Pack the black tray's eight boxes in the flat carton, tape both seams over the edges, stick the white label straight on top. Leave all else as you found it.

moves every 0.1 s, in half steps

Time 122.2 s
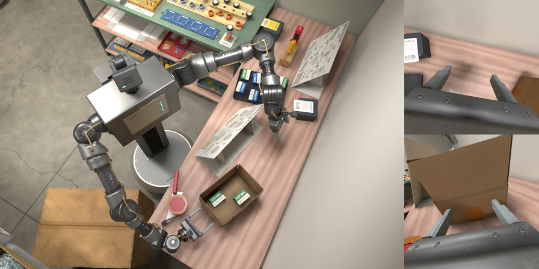C567 R501870290575523563564500423090e408817290 L603828395545587479452504412090e567754465

L560524635493492492500
L553528636494492493500
L538534640495490496500
L526540638495490497500
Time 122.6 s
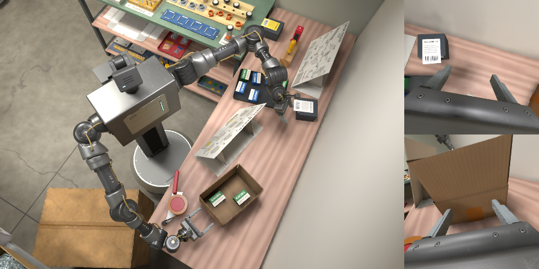C567 R501870290575523563564500423090e408817290 L612833417549585479457502410090e560768490

L508548638496492500500
L492554635498492504500
L471560632501492507500e419574583
L453564624502492510500e413572576
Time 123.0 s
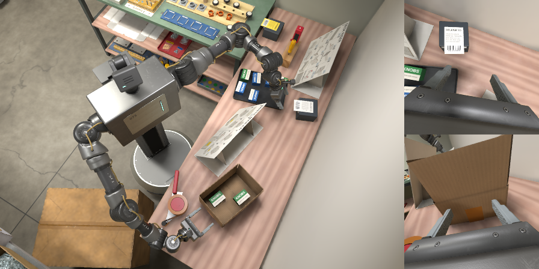C567 R501870290575523563564500423090e408817290 L611844446548586480462500408090e546783508

L433566610502492510500e413556567
L417568600503492512500e416528560
L400570590506492516500e415518559
L389570580508492517500e417518549
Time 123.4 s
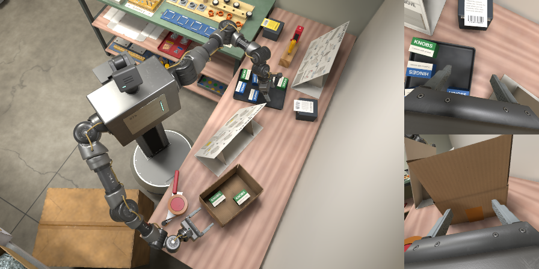C567 R501869290575523563564500423090e408817290 L595857465541590484467499406090e529791521

L383572575508494517500e413524543
L387568571508494517500e419518537
L424544548505496513500e444512525
L466520521
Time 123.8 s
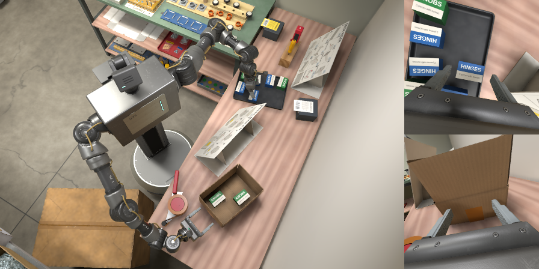C567 R501869290575523563564500423090e408817290 L577868477533594490470500405090e514794528

hold
hold
hold
hold
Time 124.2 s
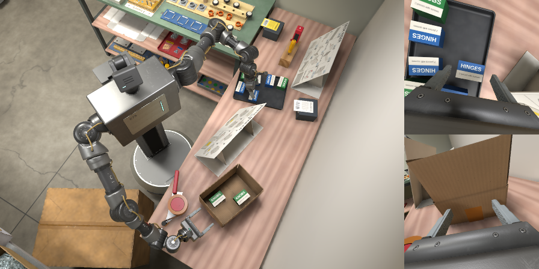C567 R501870290575523563564500423090e408817290 L577868477532594490470500405090e514795528

L497528501
L498558499
L498572499e490540493
L500564500
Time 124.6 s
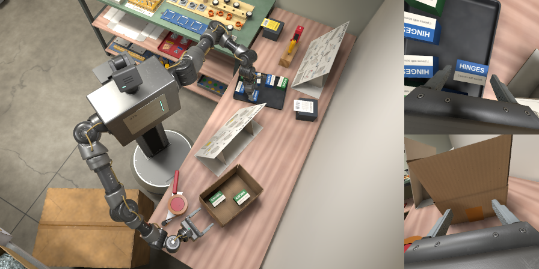C567 R501870290575523563564500423090e408817290 L577878477532594490470500405090e514798528

L500546500
L499532502
hold
L500506500
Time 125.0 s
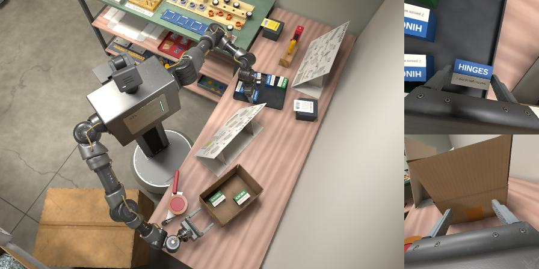C567 R501870290575523563564500423090e408817290 L577884477532594490470500405090e513802527

hold
L498500499500500500486
hold
hold
hold
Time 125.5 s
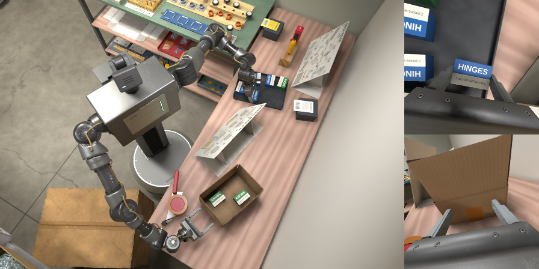C567 R501870290575523563564500423090e408817290 L577884477533594490470500405079e513802527

L500500500500500500495
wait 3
L506450496499500497500e506476505
L519400489e521452508
L549374466496504489500e541448497
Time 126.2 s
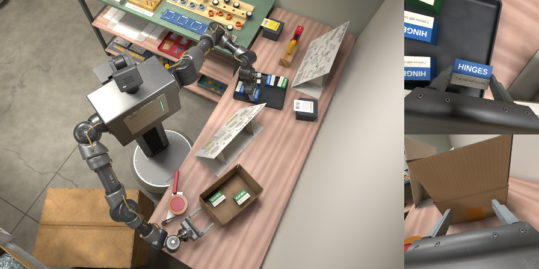C567 R501870290575523563564500423090e408817290 L578876476534594489470500405079e514799528

L576384443494508484500e560460482
L599396427491508481500e571470472
L605400423491508481500e577472463
L599404416492508479500e577470459
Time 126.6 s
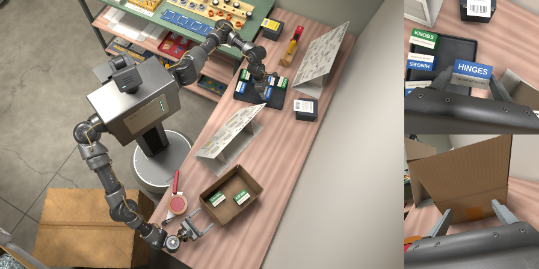C567 R501870290575523563564500423090e408817290 L594856464542589483465499406079e526792523

L586406408494510480500e577468454
L570408394495510482500e579462449
L556412385494510484500
L541418371495510487500
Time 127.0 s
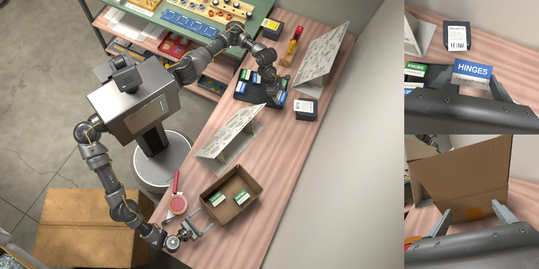C567 R501870290575523562564500423090e408817290 L607841448550583478460499408079e541785513

L526428366498510490500
L508434360499510493500
L494442358498510495500
L479450353499510497500
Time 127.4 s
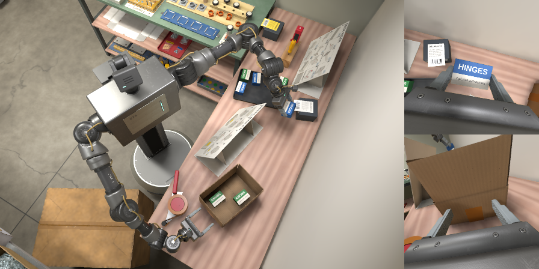C567 R501870290575523562564500423090e408817290 L611826419554580472454500411079e556772496

L467458354501512498500
L455466355502512501500e552430376
L448472356502510501500
L440476359503510504500
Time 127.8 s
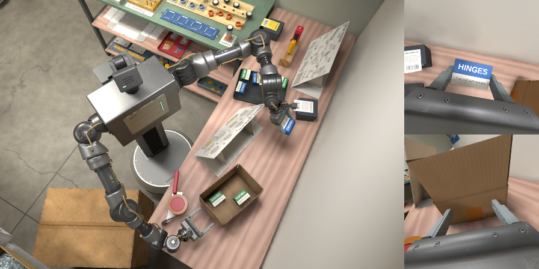C567 R501870290575523562564500423090e408817290 L603820392552580469448501415079e566759473

L431484359504510506500
L425490363504510506500e511446355
L421494363504510506500e497438351
L417500366504512506500e486446352
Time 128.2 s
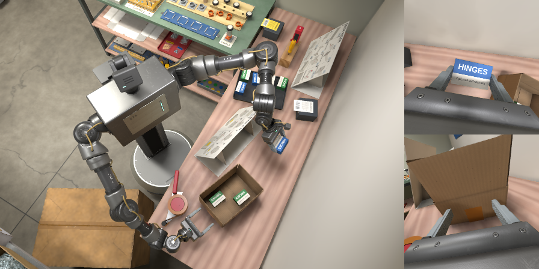C567 R501870290575523562564500423090e408817290 L590818366547582468442502418079e568749445

L414502369505512509500e478462355
L409508373505512509500e471478360
L406512376505510509500
L401520378505512509500
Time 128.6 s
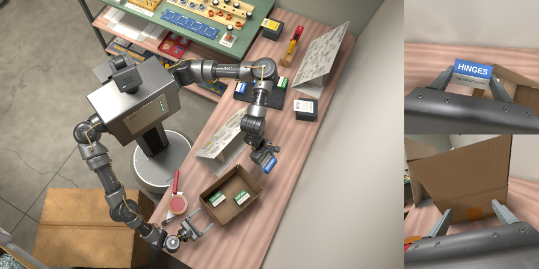C567 R501870290575523563564500423090e408817290 L573819342540586468437501423079e563743418

L399524382506512510500
L394530386506512510500
L393534390506512510500e435512379
L389542397506514510500
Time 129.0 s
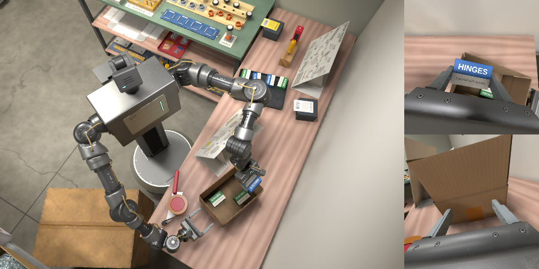C567 R501870289575523562564500423090e408817290 L553825320532590470431500428079e553745394

L390552406506516510500
L390568419509516509500
L400582435507514508500
L424602455506512505500
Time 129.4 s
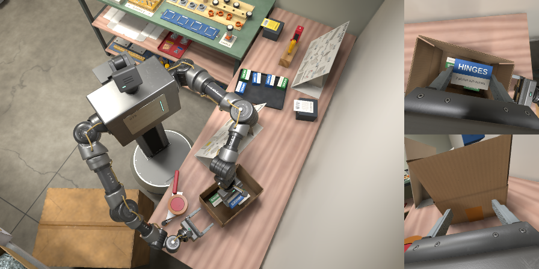C567 R501870289575523562564500423090e408817290 L532837304524593473424500435079e539753375

L452620475503508504500
L480634491
L496640498
L506630496
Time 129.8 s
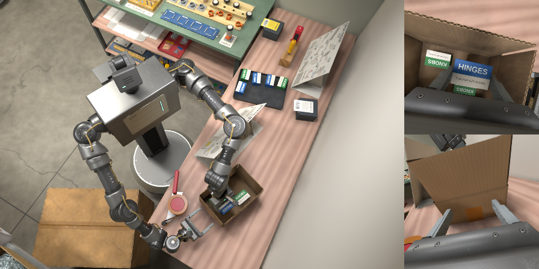C567 R501870290575523562564500423090e408817290 L526861300521594473422500438079e534770369

L512616493
L511588490
L510564494
L507538499
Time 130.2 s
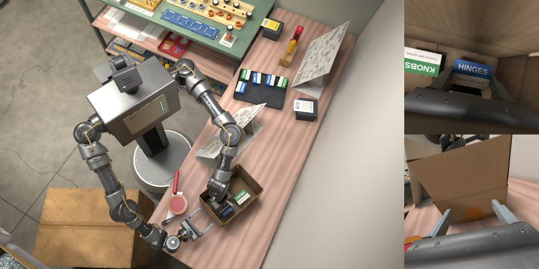C567 R501870289575523562564500423090e408817290 L527878299521594473422500438079e531784367

L504524502500500500511
L502510501
hold
hold
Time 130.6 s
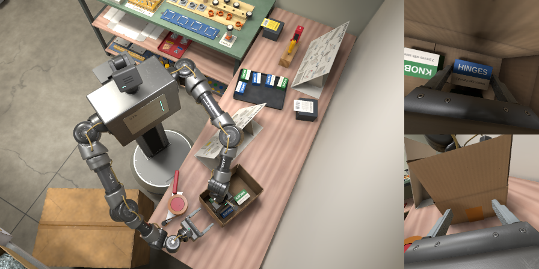C567 R501870290575523562564500423090e408817290 L528883298521594473422500438090e530786367

hold
hold
L499448502
L498394504
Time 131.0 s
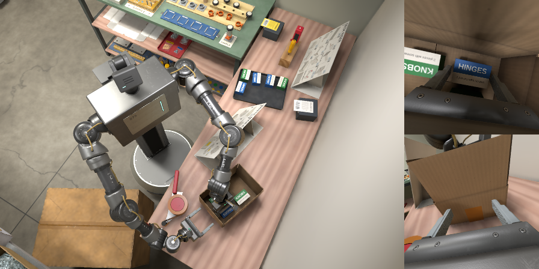C567 R501870289575523563564500423090e408817290 L528878298521594473422500438090e530785367

L498354504
L498356510
L506362516501502498500
L525372523501504494500e525404532
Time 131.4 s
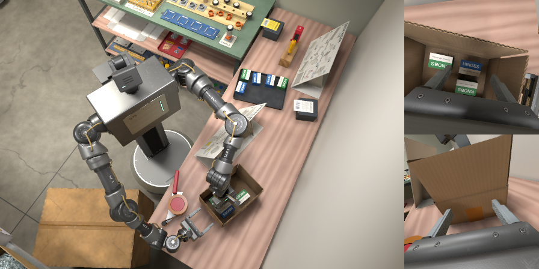C567 R501870290575523563564500423090e408817290 L527854300521594473422500438090e536767370

L556388540501508489500e538414547
L586404556502514486500e551422566
L605424574501516483500
L612438586502516481500
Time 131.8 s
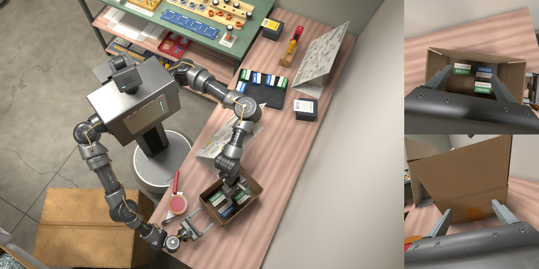C567 R501870290575523563564500423090e408817290 L544834311528591471417508445090e545752381

L611456597502514481500
L609466602502514481500
L605476609501514483500
L603480615501512483500e556486626
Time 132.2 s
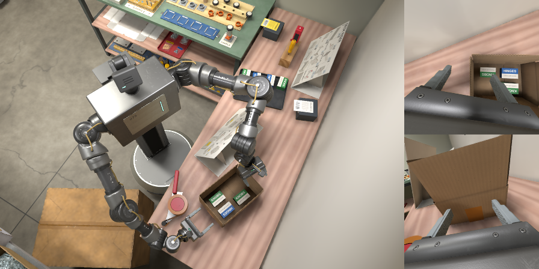C567 R501870289575523563564500423090e408817289 L564828330536588468414519453090e558747402

L601486618503512484500e549492631
L598490621503510484500e541500634
L592496623502510486500e535514641
L590500624502510486500e527522645
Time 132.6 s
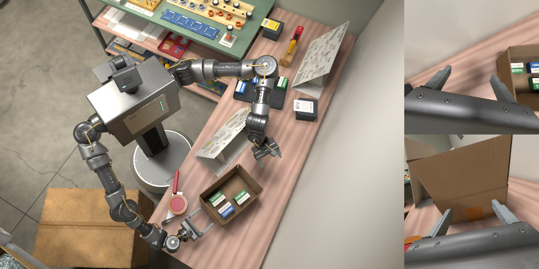C567 R501870290575523563564500423090e408817290 L581826350542584467413527459090e567747428

L586504627504510486500e517528647
L583506628503510488490e507536645
L580508631505510489500
L576512631505510489482
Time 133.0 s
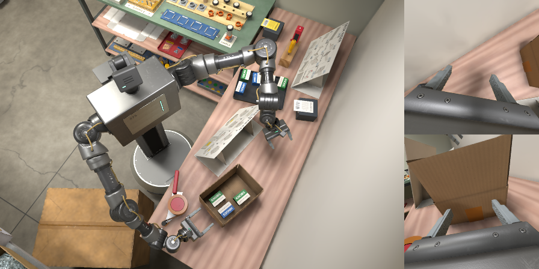C567 R501870290575523563564500423090e408817290 L599828377547582466413536467080e569753456

L572516633507510490500
L568518636506508492491
L563520638506508492500
L558522640507510494500
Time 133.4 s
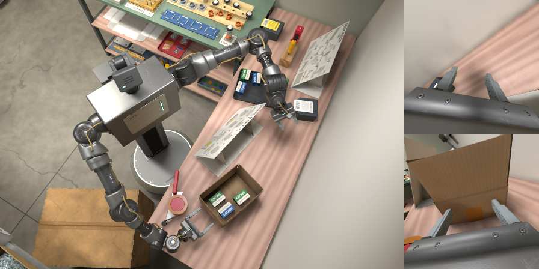C567 R501870290575523563564500423090e408817290 L612831402549580466413542473064e563765482

L551526641509510495500
L545530643510510498500
L538534644510510498500
L530536647512510499500
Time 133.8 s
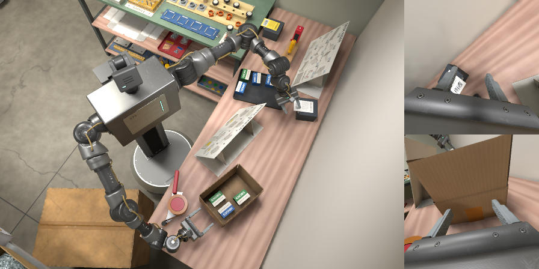C567 R501870290575523563564500423090e408817290 L620836426548581467412544481064e553776500

L518538645514510502500
L507542645515510505500e453536549
L492546644515510509500e455528543
L479550643518510513500e458524538
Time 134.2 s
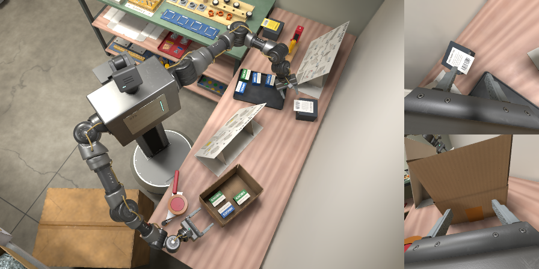C567 R501870290575523563564500423090e408817290 L622844453544585472410543490064e544783510

L463552640519510516500e462514533
L449554633519510520500e467506529
L430554626522508524500e468486529
L414554617522508528500e472470527
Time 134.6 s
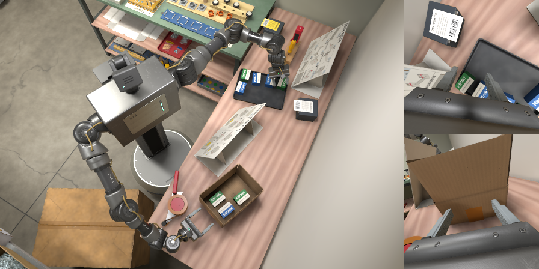C567 R501870290575523563564500423090e408817290 L612856482529594482405530502064e537784517

L398554604523508531500e475454526
L386554597521508534500e477444520
L377554592523508535500e483446516
L382548586521508534500e488456507
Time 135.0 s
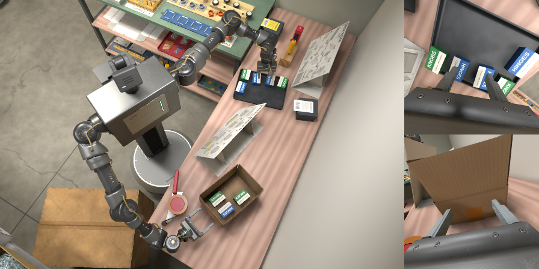C567 R501869290575523563564500423090e408817290 L591866500508600495401508510064e532775521

L420532557515506525500e498474504
L463516527
hold
hold
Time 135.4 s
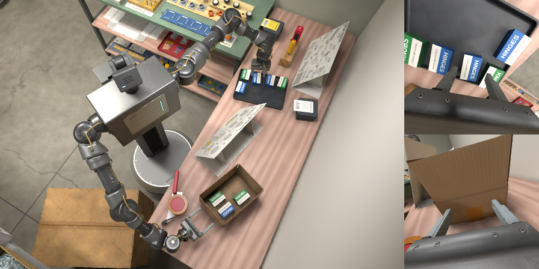C567 R501870290575523563564500423090e408817290 L583869506500600500401500513064e532771521

hold
hold
L499528502
L499556502
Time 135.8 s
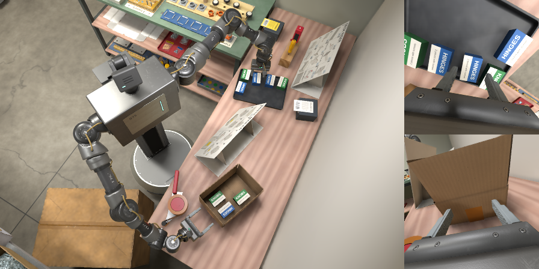C567 R501870290575523563564500423090e408817290 L583870506500600500401500513064e532772521

L501572503
L502564501
L500546500
L498530499e515500487
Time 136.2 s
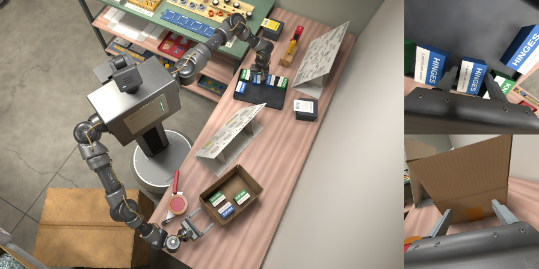C567 R501870290575523562564500423090e408817290 L584883506499600500401499513064e537774518

L499514502
hold
L500500500
L501500498501500498484
hold
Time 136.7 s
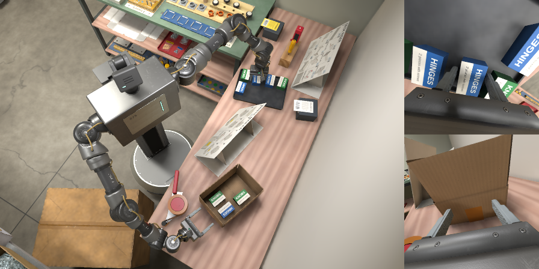C567 R501870290575523563564500423090e408817290 L583884506500600500401500513064e538774517

hold
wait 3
L500498500500500500495
hold
hold
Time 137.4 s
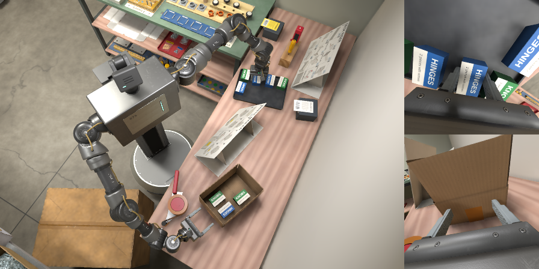C567 R501870290575523563564500423090e408817290 L584884506500600500401500513051e538774517

L504450495496498498500
L516406485489496495500
L542388462473488487500
L567404439456480477500e456506528
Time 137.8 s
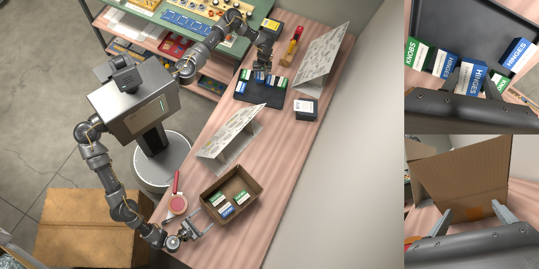C567 R501869290575523563564500423090e408817290 L588869502505599490400506507051e533770521

L590416421443472471500
L597422415438470468500
L594422409438472471500
L582420401442472473500e477552511
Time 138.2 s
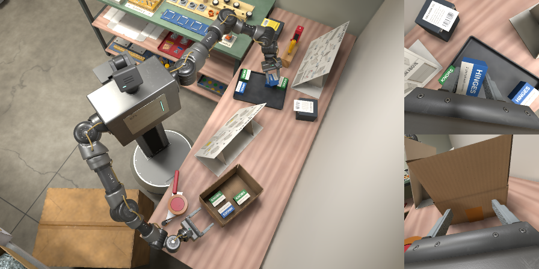C567 R501870290575523563564500423090e408817290 L604856488525588460403521486051e527775525

L568416388444474478500e484558506
L554418377448476484500e489560499
L538418368451480490500e496552494
L526420360454482494500e505548489
